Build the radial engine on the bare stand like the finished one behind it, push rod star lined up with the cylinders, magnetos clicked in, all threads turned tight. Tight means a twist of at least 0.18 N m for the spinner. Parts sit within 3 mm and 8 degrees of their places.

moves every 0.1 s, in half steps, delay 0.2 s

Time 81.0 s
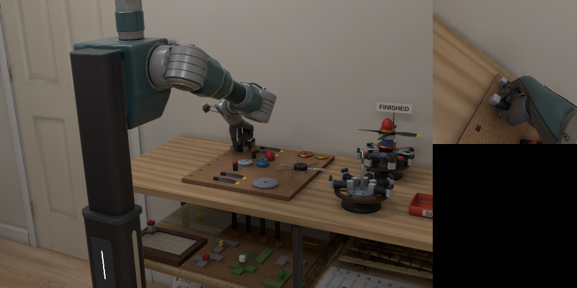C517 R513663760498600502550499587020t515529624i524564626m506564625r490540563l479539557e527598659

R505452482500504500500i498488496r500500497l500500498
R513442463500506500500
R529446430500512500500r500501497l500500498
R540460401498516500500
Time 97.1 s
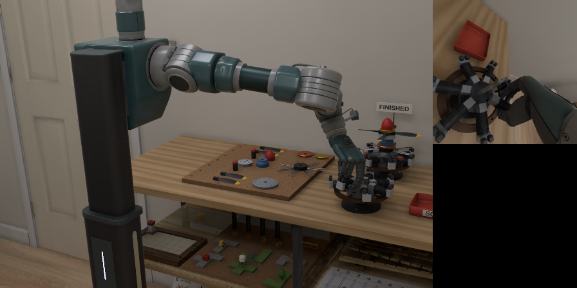C517 R588649623488599504557510419020t515528624i524563626m506563625r490543556l478542551e556568568

R500506496502506494500
R500508496
R498510498
R498506498500506500500
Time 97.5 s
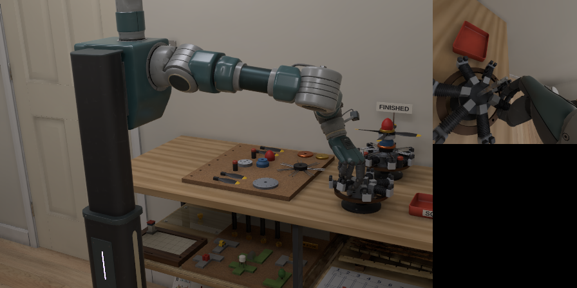C517 R589650622491599505555510417020t515528624i524563626m506563625r490543556l478542551e556568568

R498502498500512500500
R498500500498514498500
R498502500496514498500
R498502502494508496500
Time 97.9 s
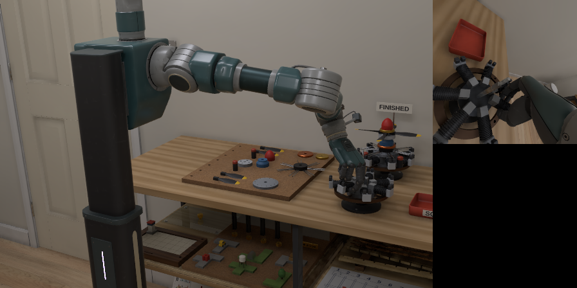C517 R589651622491599506551509415020t515528624i524562626m506563625r490543556l478542551e556569568

R496502504492496493500
R494506504493488491500
R494508504493486489500
R494508504495490492500
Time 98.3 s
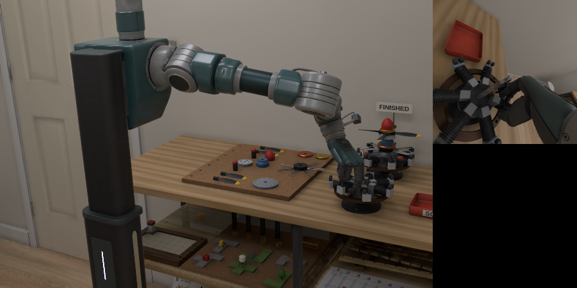C517 R589652623495600502549504413020t514528624i524562626m506564625r490543556l478542551e557572570

R496508502498496496500
hold
R496500500500500498500
hold
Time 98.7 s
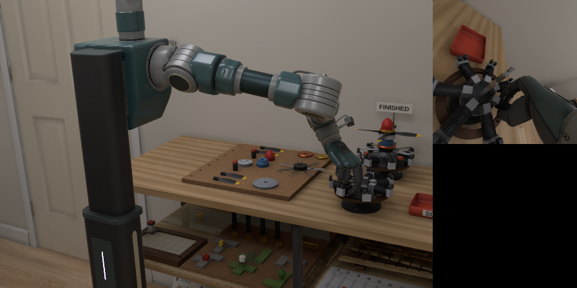C517 R589654623500600499554499416020t514528624i524562626m506563625r490543556l478542551e557573571

hold
R498498500t504520494i498488496m500492497
Rt502509498i499494499m500496499
R498496500t500499500i500501500m500501500
R498494500t500499500
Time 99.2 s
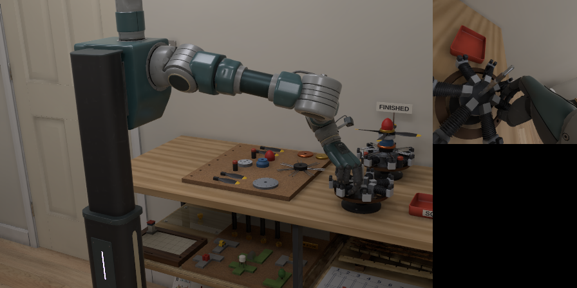C517 R588654623500600499554499416020t514528624i524562626m506563625r490543556l478542551e557573571

R498494500t500499500i500501500m500502500
R498492500t500498500i500502500m500502500
R496484500t500497500i500504500m500504500
R496476500t501494500i500508499m500506500r500498503l500498504
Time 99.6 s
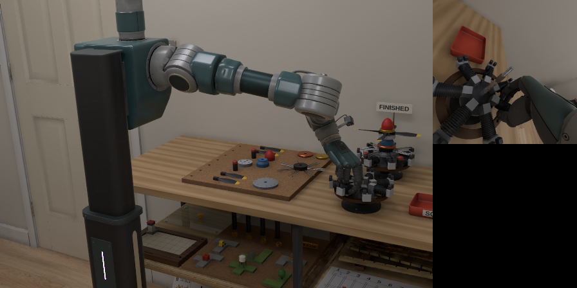C517 R589653623500600499554499416024t514526625i524564626m506565625r490543556l478542551e557573571

R496464498t501497500r500499503l500499503
R498454498i500504500r500498506l501498505
R498452500i500501500r500500504l501500503
R498462502r500500504l500500503
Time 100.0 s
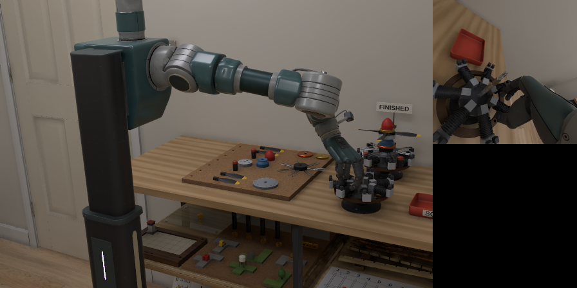C517 R588649623500600499554499416035t515521625i524571625m506571625r490542559l478540554e557571570

R496480500r500500502l500500502
Rr500500502
R498498500l500500501
Rr500500502l500500501
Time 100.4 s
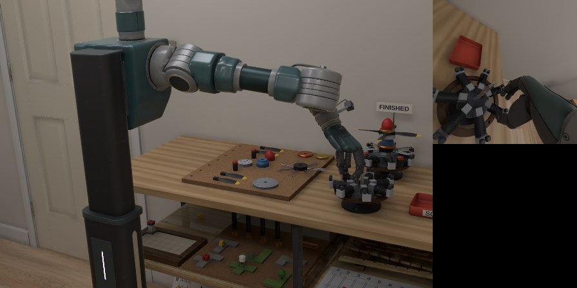C517 R588641623501600499554499416036t515521625i524572626m506572625r490541564l478540557e556568569

Rr500499501
Rt500497500i499505501m500496498
Rt500486502i497516502m499483487
Rt500475501i494526500m499474469
Rt500472498i493525497m500478461l501499501
Rt500481496i494516496m501490470r500500501
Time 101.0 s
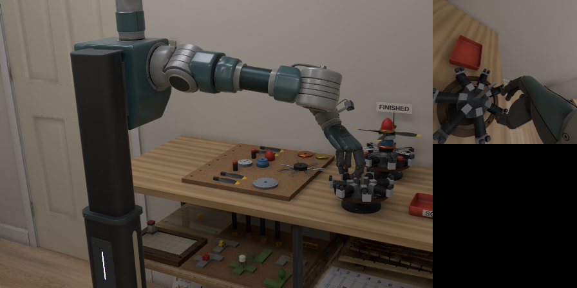C517 R589641623500600499554499416038t515520625i523576626m506569624r490540565l478540559e556568569

Rm501498482
Ri499503499m501500491
Rt500498500i500501500m500500495
hold
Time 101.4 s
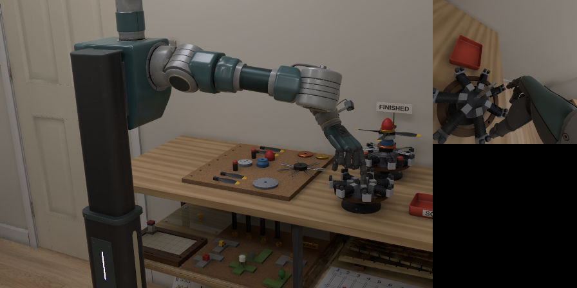C517 R589641623500600499554499416070t515490623i515605624m506543579r490540566l479539560e556568569

hold
R489498509502498500500t500508502i500497501
R478500520502496500500t500514502i500492502
R463500535500492500500t500515501i500489501
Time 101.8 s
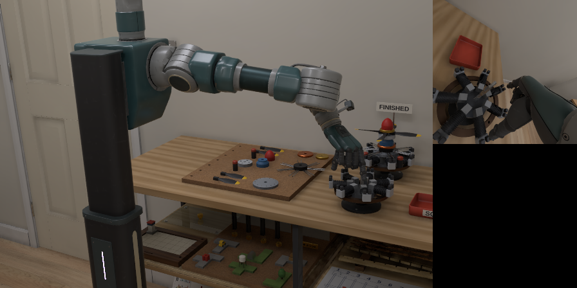C517 R589641623500600499554499416072t515487623i515606624m506543574r490540566l479539560e556568569

R450500550500486500500t500511500i500488501
R433502567500480500500t500509500i500489500
R420502580500476500500t500512500i500488500
R413504590500470500500t500512500i500489500
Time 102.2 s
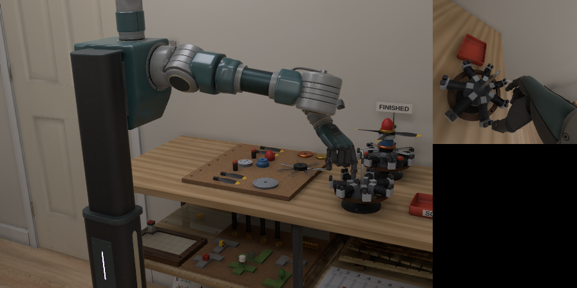C517 R582642630500600499559499419050t515504625i515593625m506543574r490540566l479539560e557572572

R411502593500466500500t500509500i500489500e505546573
R408502595500464500500t500503500i500495500r500500499e510524583
R408502595502462502500t501517497i501482497m500500497r500500497l500501498e511504593
R409504593502462502500t500501500i500498500m500501500r499500500l500501500e509496599
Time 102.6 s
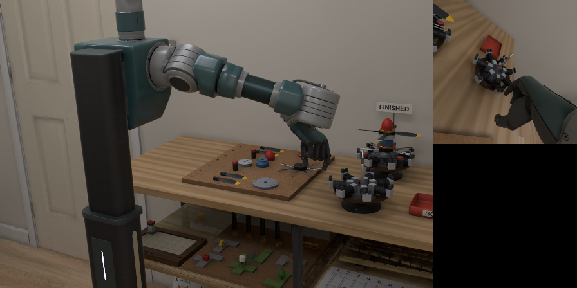C517 R566642647501600499574499433029t515517625i515579626m506543574r490540566l479539560e558583584

R409502593500460500500t501510498i501489498m500500499r500500499l500500499e502498602
R409502593500460500500t500493501i500506501m500500502r500500501l500499501e492506604
R409502593500460502500e484510601
R409502593502462502500i499507501r500500501e480496605
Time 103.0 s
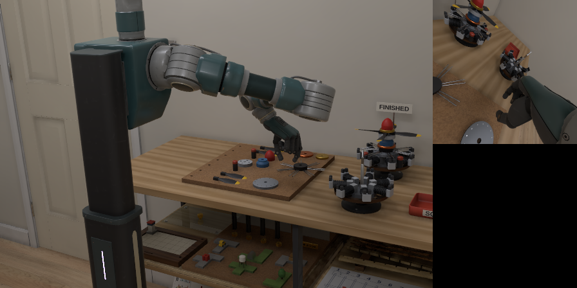C517 R547643667501600500589499455017t515525624i516570625m506544573r490540565l479540559e559584605

R409502593502464502500e477468615
R411502593502466500500e469454620
R413504592500468500500e460470609
R417512584500470500500
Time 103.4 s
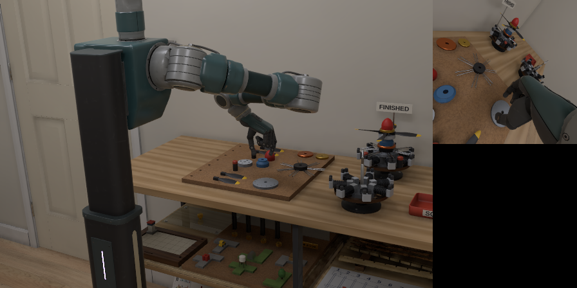C517 R529643686500600500598500481025t515519625i515574625m506543574r490540566l478539560e555583629

R428520573502476502500
R448534550502482502500
R468542532502488500500
R483538513500492500500
